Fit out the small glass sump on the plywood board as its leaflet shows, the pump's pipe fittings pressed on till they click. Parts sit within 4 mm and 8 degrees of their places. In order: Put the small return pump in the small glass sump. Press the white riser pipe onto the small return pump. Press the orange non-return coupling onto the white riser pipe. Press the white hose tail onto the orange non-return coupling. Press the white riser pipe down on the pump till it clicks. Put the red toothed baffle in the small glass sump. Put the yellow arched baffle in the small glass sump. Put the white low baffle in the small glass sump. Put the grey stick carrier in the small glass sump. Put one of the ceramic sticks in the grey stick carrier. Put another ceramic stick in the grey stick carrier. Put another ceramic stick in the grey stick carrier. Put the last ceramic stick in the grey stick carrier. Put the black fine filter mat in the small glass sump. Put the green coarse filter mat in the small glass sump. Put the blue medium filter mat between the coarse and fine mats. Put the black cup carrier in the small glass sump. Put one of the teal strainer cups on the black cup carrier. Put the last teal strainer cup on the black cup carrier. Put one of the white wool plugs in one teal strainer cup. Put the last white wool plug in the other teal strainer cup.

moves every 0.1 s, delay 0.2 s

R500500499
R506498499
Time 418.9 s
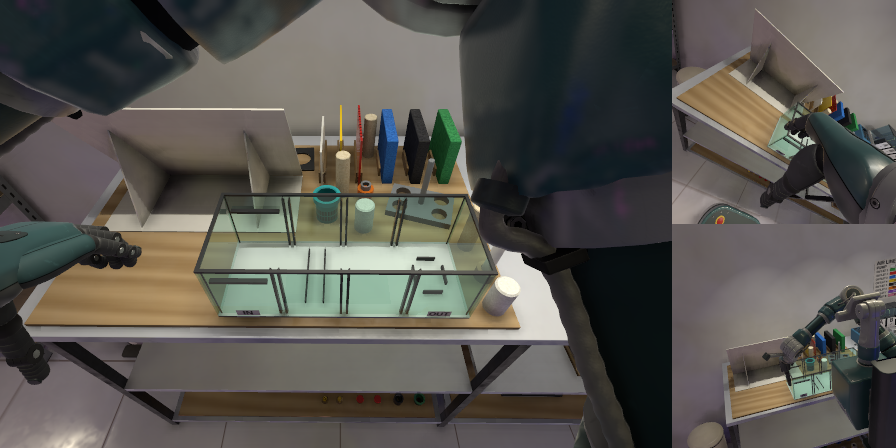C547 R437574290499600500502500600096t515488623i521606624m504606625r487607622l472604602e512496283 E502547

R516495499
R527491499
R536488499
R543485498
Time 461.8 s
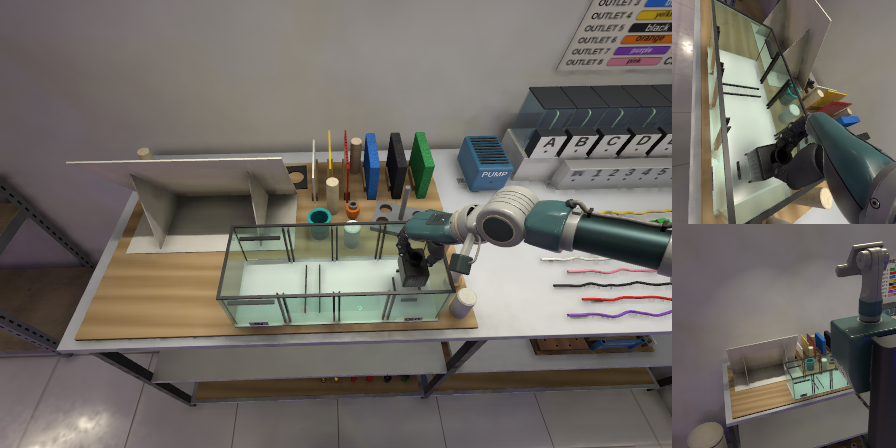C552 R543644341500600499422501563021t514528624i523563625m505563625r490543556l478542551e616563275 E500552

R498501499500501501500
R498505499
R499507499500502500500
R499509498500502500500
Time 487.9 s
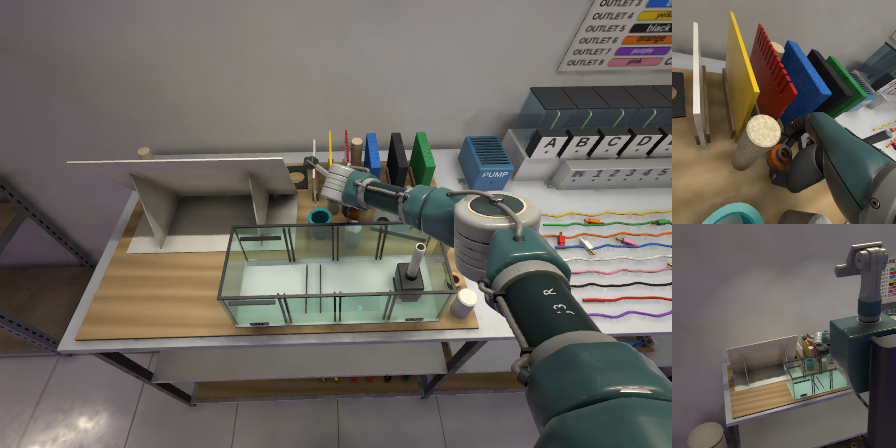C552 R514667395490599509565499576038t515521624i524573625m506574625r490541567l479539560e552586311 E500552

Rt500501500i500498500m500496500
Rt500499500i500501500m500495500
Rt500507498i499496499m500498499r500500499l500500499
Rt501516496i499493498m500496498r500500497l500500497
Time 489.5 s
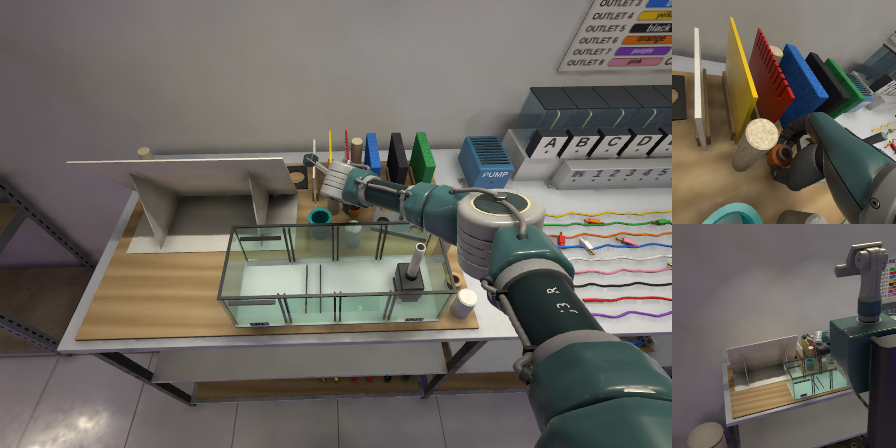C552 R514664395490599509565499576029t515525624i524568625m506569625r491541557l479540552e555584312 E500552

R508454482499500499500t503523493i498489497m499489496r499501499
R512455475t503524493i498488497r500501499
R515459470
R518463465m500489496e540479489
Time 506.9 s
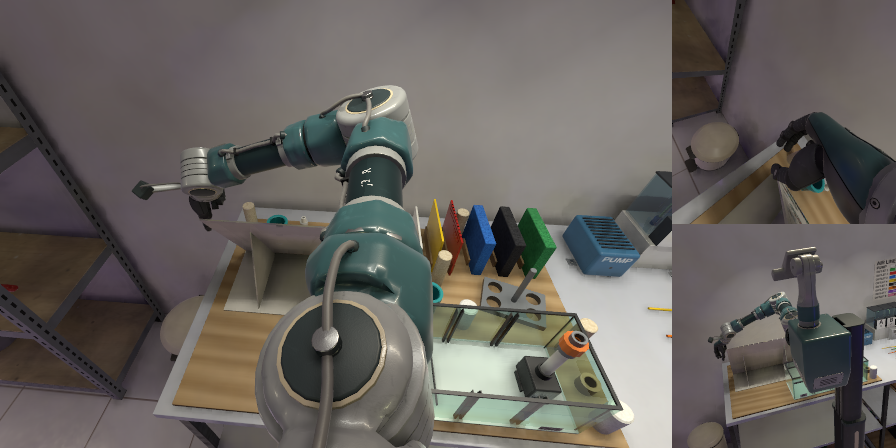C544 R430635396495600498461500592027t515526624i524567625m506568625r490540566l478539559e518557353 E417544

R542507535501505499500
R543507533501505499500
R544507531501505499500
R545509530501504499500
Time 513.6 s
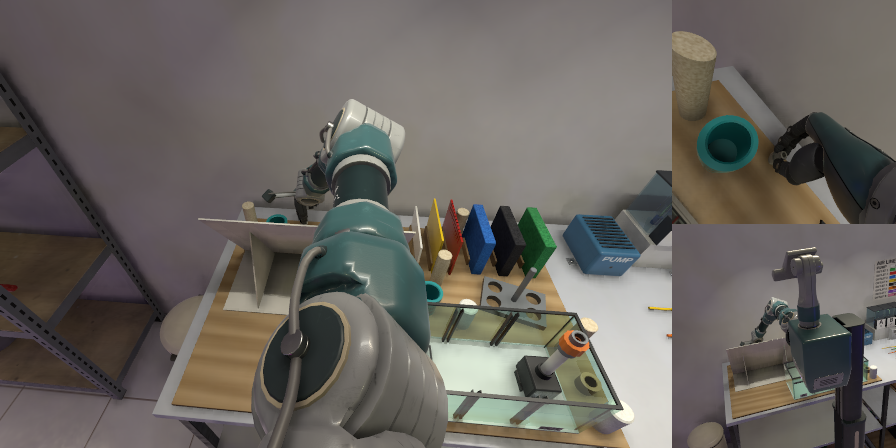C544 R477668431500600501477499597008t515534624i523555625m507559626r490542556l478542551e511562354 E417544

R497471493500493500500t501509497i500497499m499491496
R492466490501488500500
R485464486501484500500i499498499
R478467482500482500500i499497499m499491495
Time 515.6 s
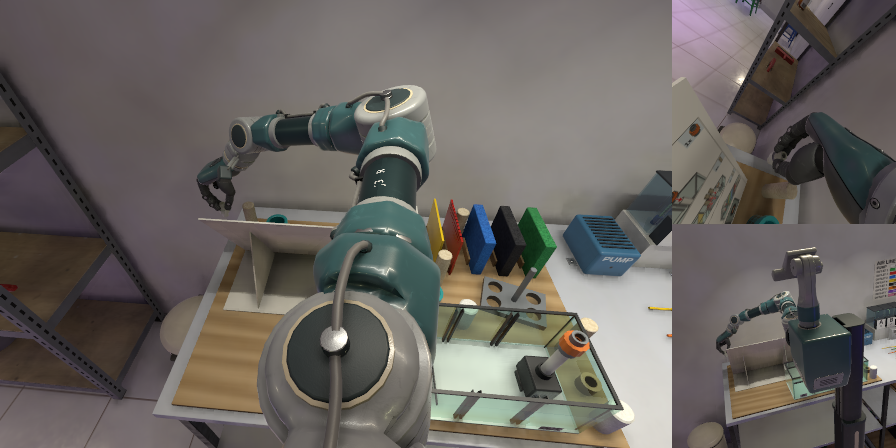C544 R430630400497600503401497515009t516534624i523555625m507559626r490543556l478542551e520557353 E417544

R484491487499493500500
R491494491500496500500
R497497495500498501500t501510497i500498499
hold
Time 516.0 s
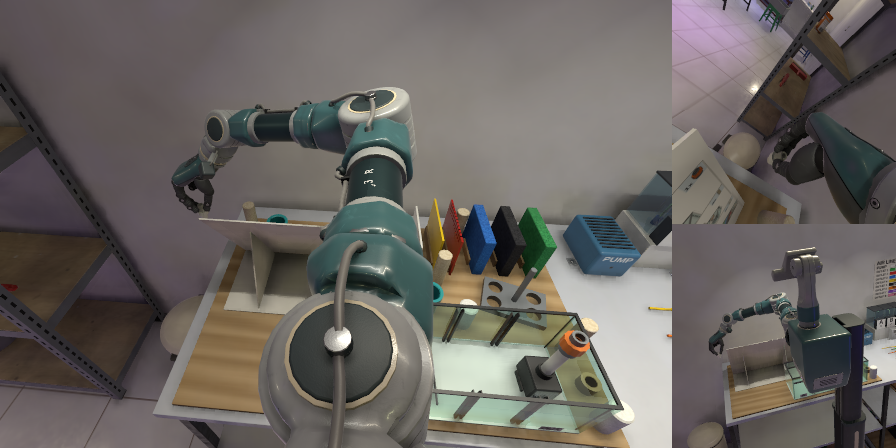C544 R423626395497600503400497504009t516534624i523555625m507559626r490543556l478542551e516558353 E417544

R501499499500500500500
hold
hold
B498500496
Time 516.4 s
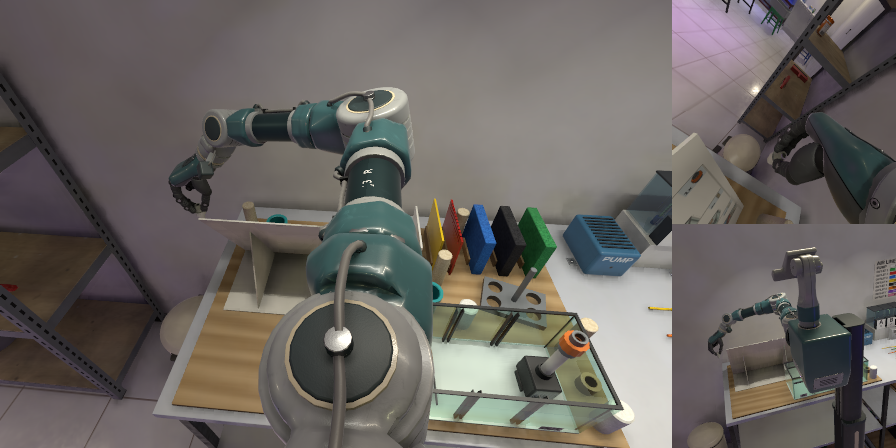C544 R422626395497600503400497503009t516534624i523556625m507559626r490543556l478542551e516558353 E417544

B491501485
B480502468
B470503452
B463504440
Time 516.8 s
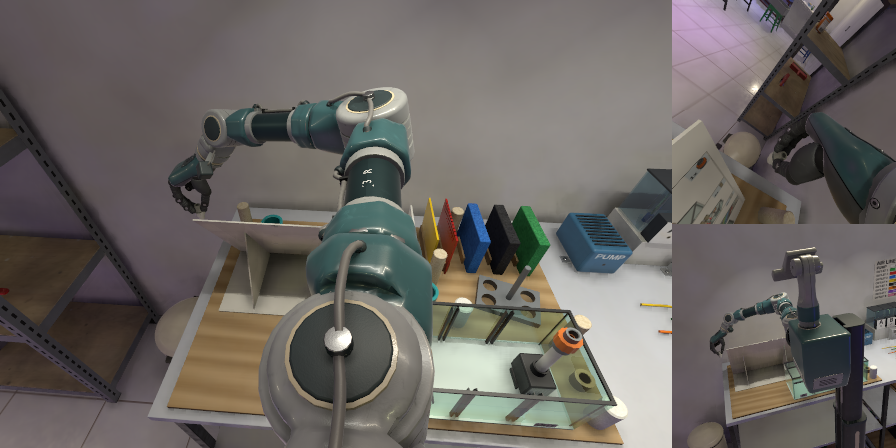C544 R423627395497600503400497503009t516534624i523556625m507559626r490543556l478542551e518558353 E417544

B458505432
B456506428
B457506429
B460505435
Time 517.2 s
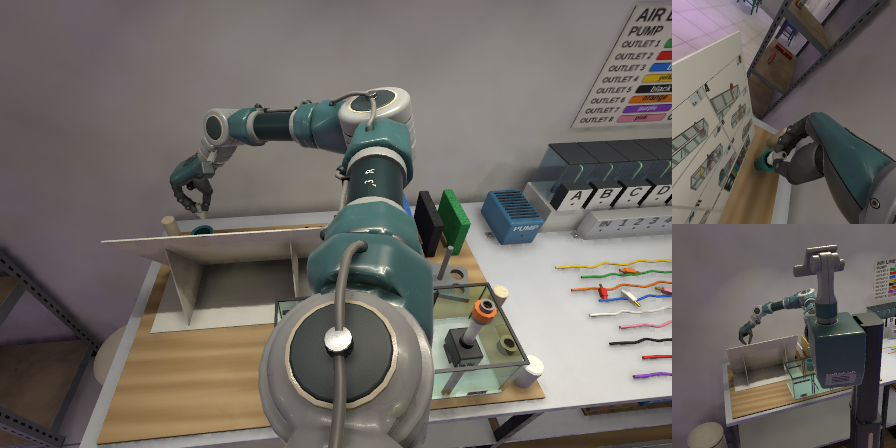C544 R423626395497600503400497504009t516534624i523556625m507559626r490543556l478542551e516558353 E417544

B466504444
B473503457
B483502472
Rt501509497i500499500 B493500487
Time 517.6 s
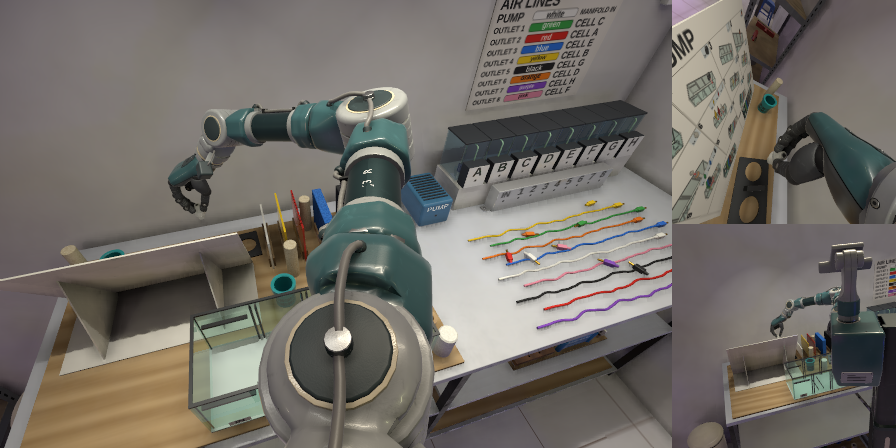C544 R422626395496600503400496503009t516534624i523556625m507559626r490543556l478542551e514558353 E417544

B496497490
B490492479
B481487461
Rt500509497i499497499m498490495 B473482445
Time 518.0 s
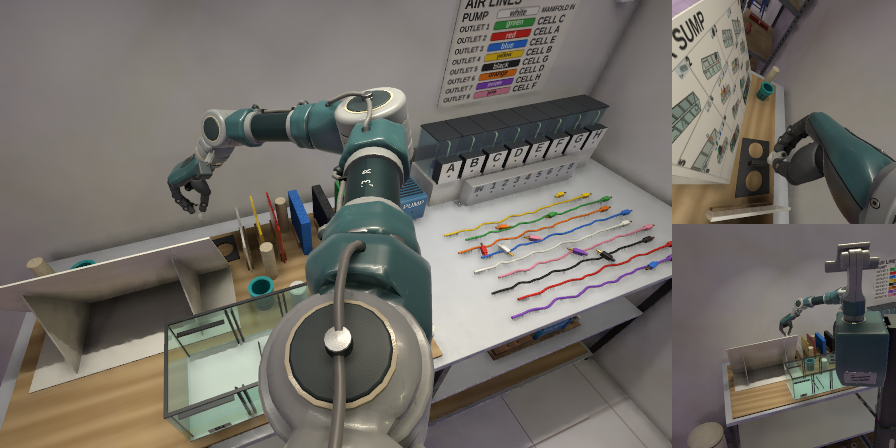C544 R423627395497600503400497503009t516534624i524556625m507559626r490543556l478542551e517558354 E417544

B467479435
Ri500498499 B464477429
Rm500491496 B464478429
B466479432
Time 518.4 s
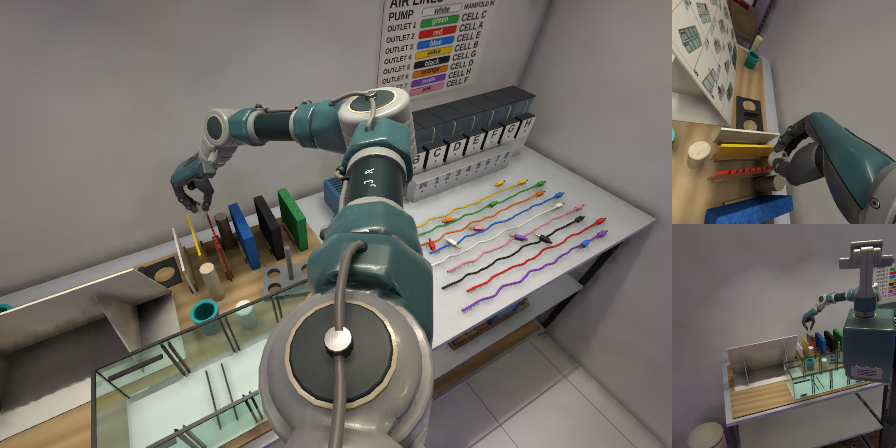C544 R423626395497600503400497504008t516534624i524556625m505558625r490543556l478542551e516558353 E417544

B470481440
B476484451
B484489466
B492495482
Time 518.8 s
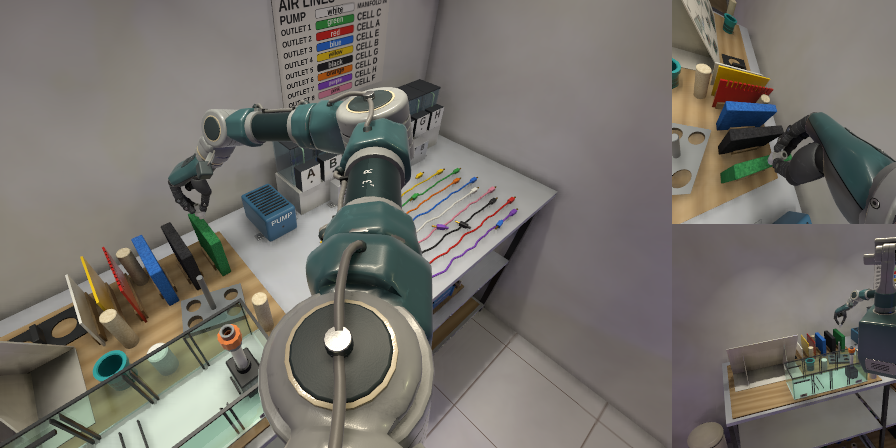C544 R422626394496600503400496504008t516534624i524556625m506559626r490543556l478542551e515558353 E417544

Rt499508498m500491495
hold
hold
hold
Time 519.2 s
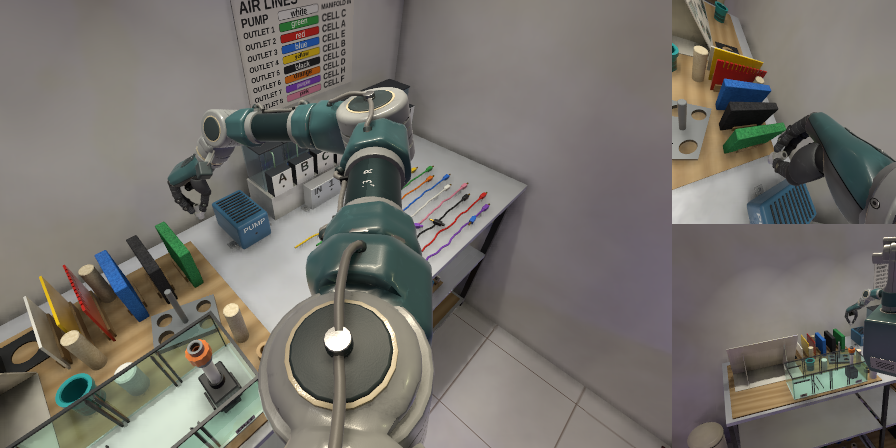C544 R422626394497600503400496503009t516534624i524556625m506558626r490543556l478542551e516558353 E417544

hold
hold
hold
hold
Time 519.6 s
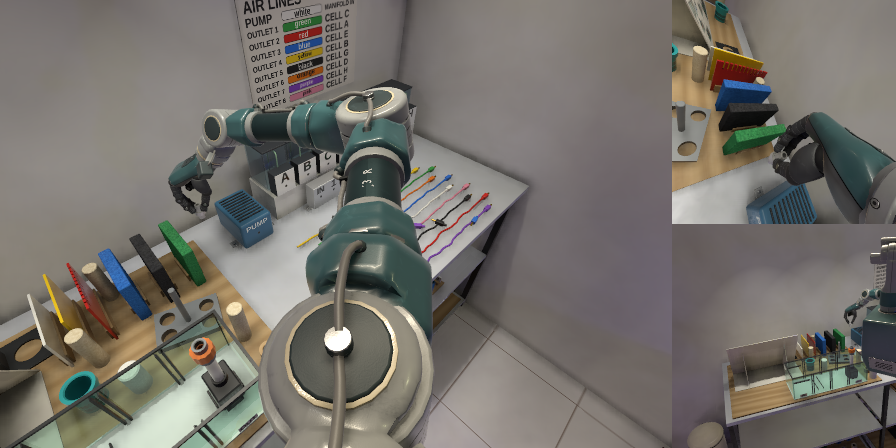C544 R422626395497600503400497503009t516534624i524556625m506559626r490543556l478542551e516558353 E417544

hold
E509502
E533506
E566513
E600519
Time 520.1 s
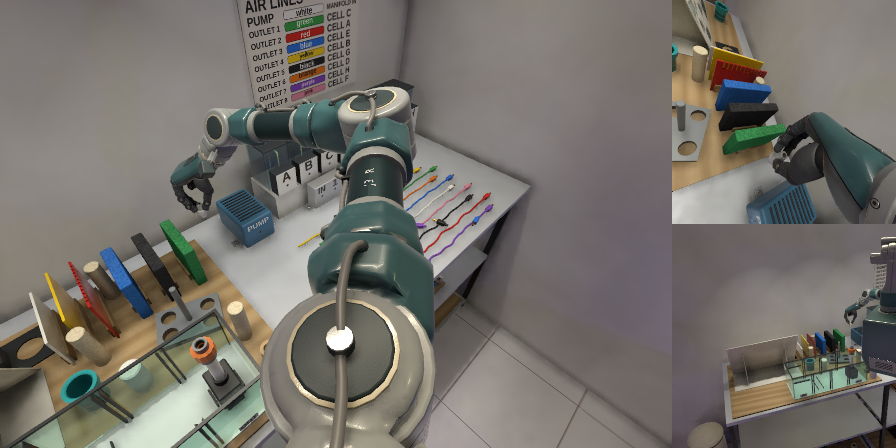C544 R429626398497600503400497507009t516534624i524556625m506559626r490543556l478542551e520558353 E419544

E625524
E638526
E636526
E618523
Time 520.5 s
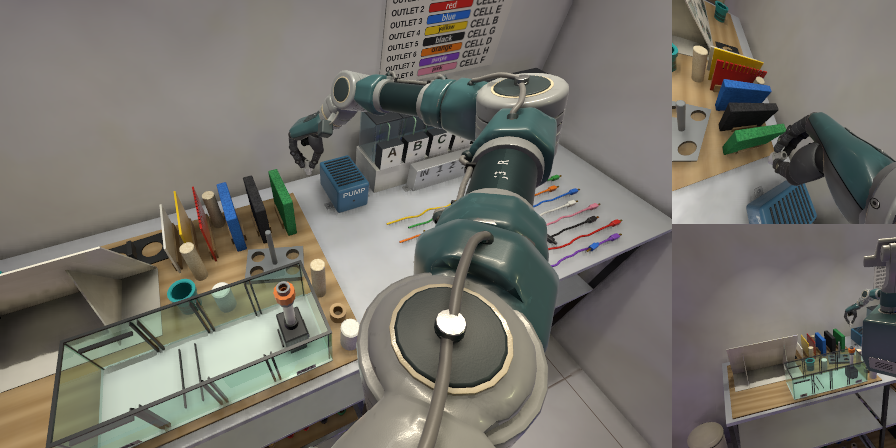C550 R512624414499600504414497551009t516534624i524556625m506559626r490543556l478542551e574556332 E446549

E588517
hold
hold
hold
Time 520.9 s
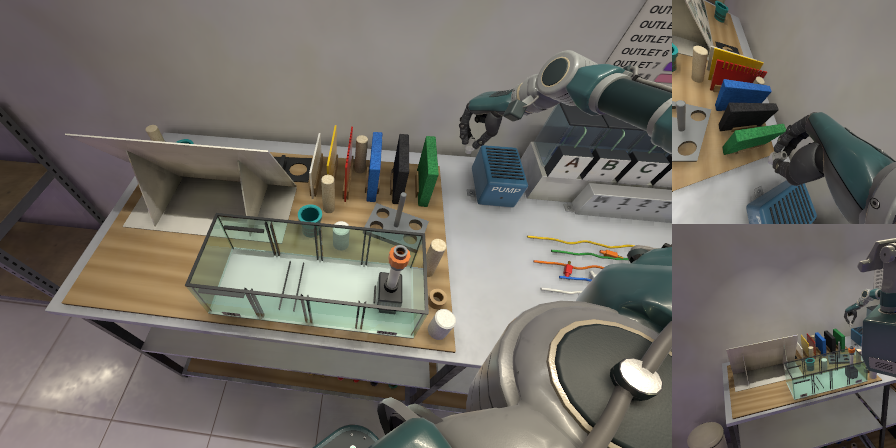C554 R587623394500600504443497582009t516534624i524556625m506559626r490543556l478542551e610554295 E470554

hold
hold
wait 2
R495497493500498500500
R491496487500496500500
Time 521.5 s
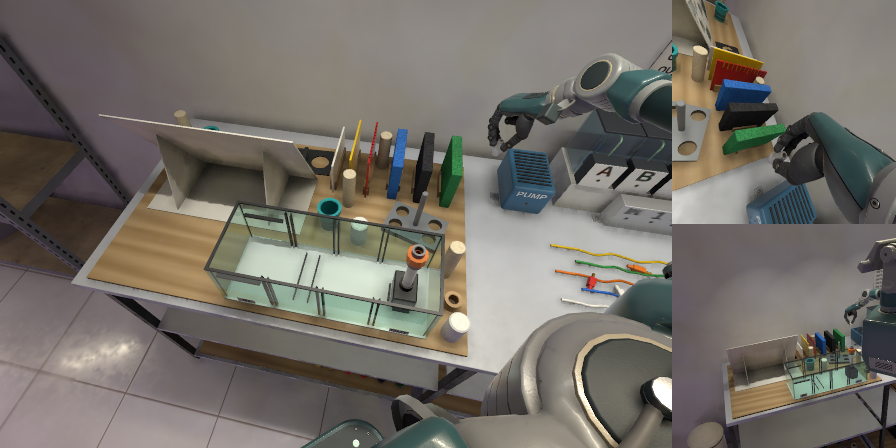C554 R592623392501600504446497584009t516534624i524556625m506559626r490543556l478542551e611554292 E472554

R485494480501493500500
R480492474501490500500
R475490469500486500500
R473490466500483500500
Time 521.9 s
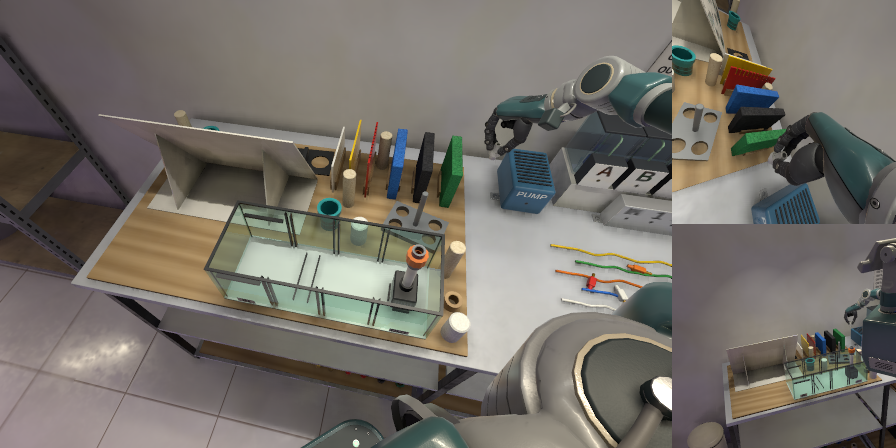C554 R586621385500600505438496578009t516534624i524556625m506559626r490543556l478542551e614553286 E472554

R473490465500482500500t499510497i499498499m500490495
R474490467500482501500t500511496i499497499
R475490469500482501500t500513496i499497499m499489494
R476491470500482501500
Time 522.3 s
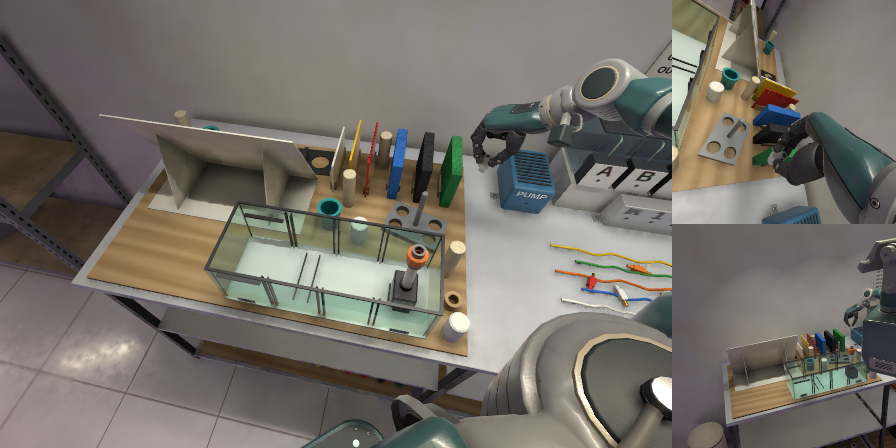C554 R576617371499600506420496560008t515534624i524555625m507559626r490543556l478542551e617552279 E472554

R477492470500482500500m499488494
R477492471500482500500
R477491472500482501500e502504495
R477491472500482501500
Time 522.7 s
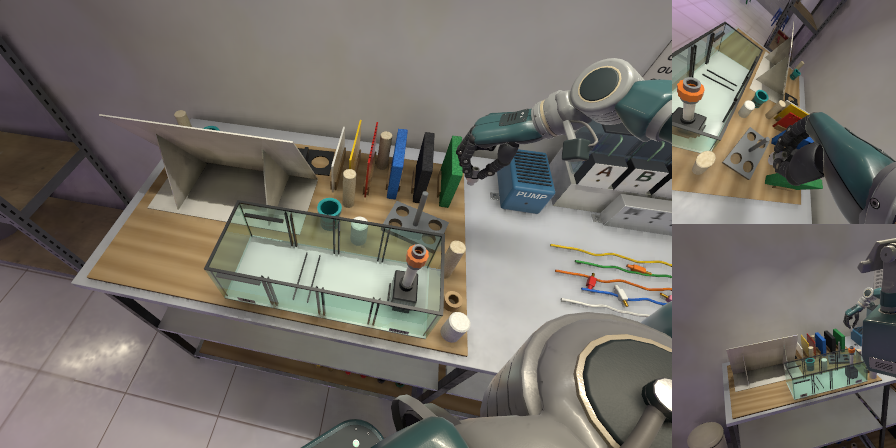C554 R566614359498600506407496537008t515535624i524556625m505559626r490543556l478542551e618552275 E472554

R478492471500482501500
R477492471499481500500
R476491470500481500500t500510497
R475491470500482501500t500512496m500488493
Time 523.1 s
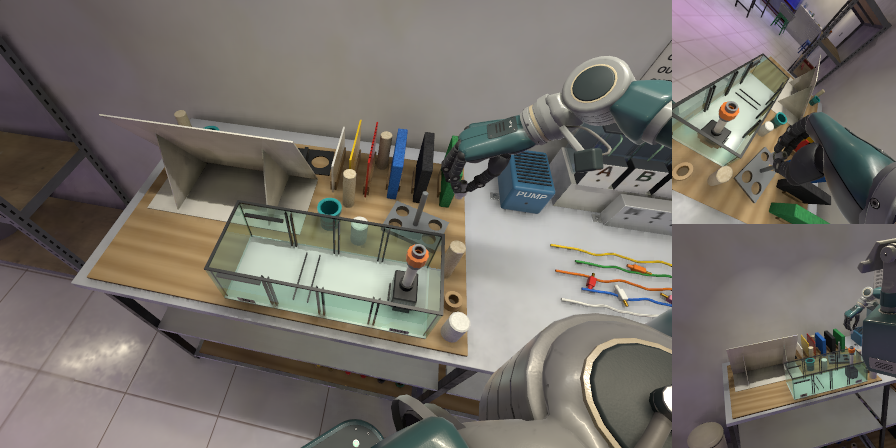C554 R557610348496600505401495511008t515535624i524556625m505559626r490543556l478542551e618552274 E472554

R475491467499483501500t500511497m500489494
R474492466499482500500t500509498i500498500m500490495
R474496467500484500500t499508498i500499500m500491495
R476502471500486501500t500510497i499498499m500490495
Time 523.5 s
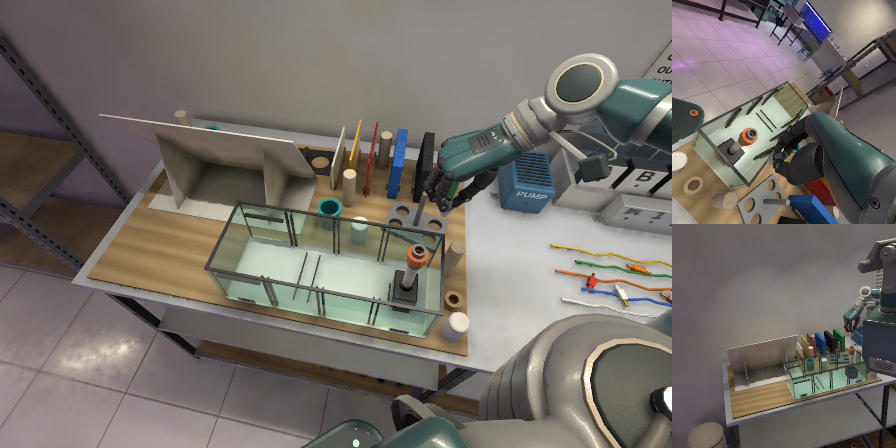C554 R546607334494600503401495485008t515534624i524555625m506559626r490543556l478542551e618552274 E472554

R483510479499490501500t500509497
R490516487499493500500t500508497i500499499m500491495
R495514494500496500500i500499500
R498509498
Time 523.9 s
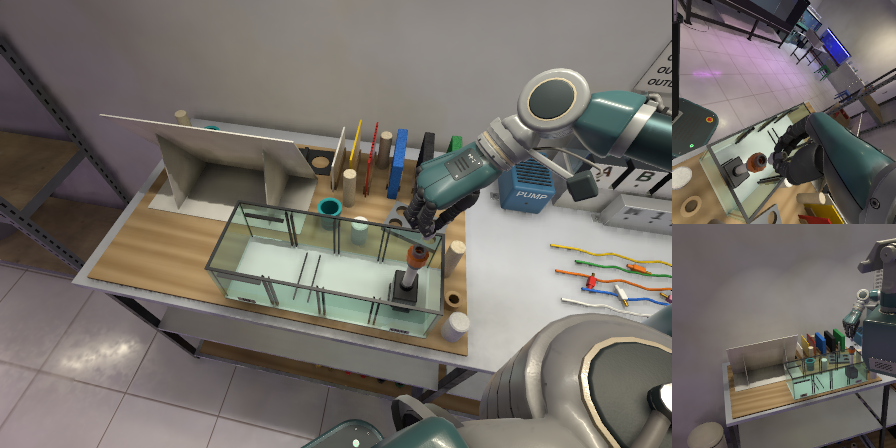C554 R539610326493600502405494470009t515534624i523555625m506559626r490543556l478542551e618552277 E472554

R499505499
hold
R500501499
hold
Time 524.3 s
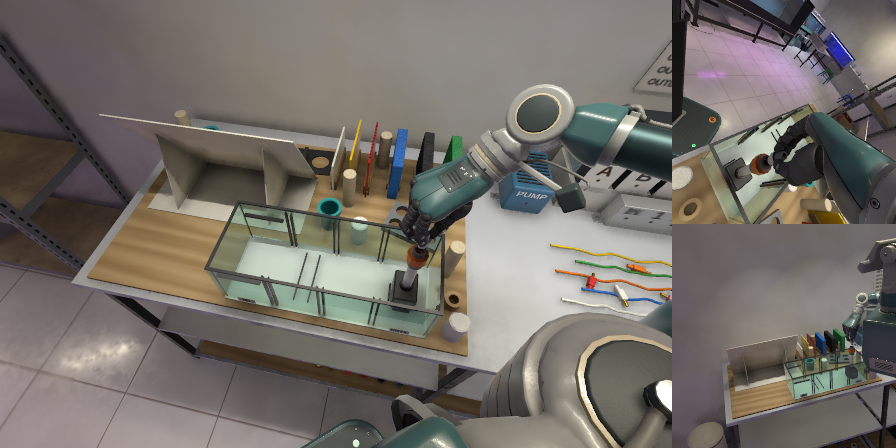C554 R538613325493600502405494468009t515534624i524556625m507559625r490543556l478542551e618552277 E472554

hold
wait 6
R500500500t501508498
hold
hold
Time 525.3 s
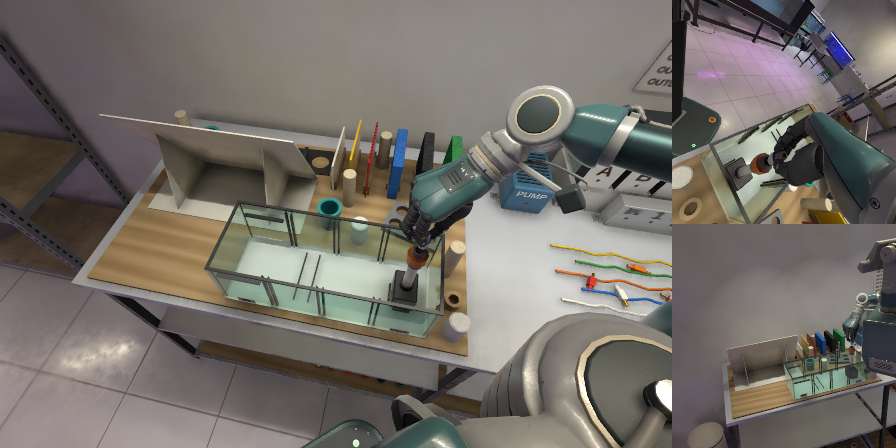C554 R539613325493600502405494468009t515534624i524556625m507559625r490543556l478542551e618552277 E472554

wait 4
R499501499
R498503498500500501500e501504498
R498504498
R499505498501500501500
